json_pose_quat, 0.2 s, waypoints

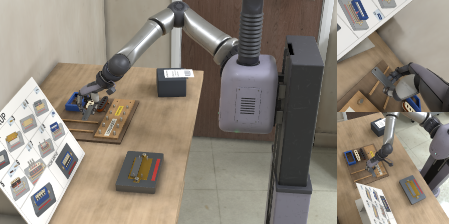R 565 -82 942, 7 0 -100, 100 -5 7, 15, tips 13 24 104, 20 52 105, 5 53 105, -8 36 47. Base. Camera 120 1548 1809, 9 -88 -46, -99 -11 1
{"arm": {"position": [0.565, -0.082, 0.942], "rotation": [0.025, 0.725, 0.688, 0.023], "gripper": 0.015, "thumb": [0.013, 0.024, 0.104], "index": [0.020, 0.052, 0.105], "middle": [0.005, 0.053, 0.105], "ring": [-0.008, 0.036, 0.047]}, "base": [0.000, 0.000, 0.000]}

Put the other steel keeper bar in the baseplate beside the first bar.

{"arm": {"position": [0.514, -0.033, 0.945], "rotation": [0.025, 0.725, 0.688, 0.022], "gripper": 0.000, "thumb": [0.014, 0.039, 0.100], "index": [0.019, 0.045, 0.103], "middle": [0.005, 0.048, 0.102], "ring": [-0.008, 0.035, 0.047]}}
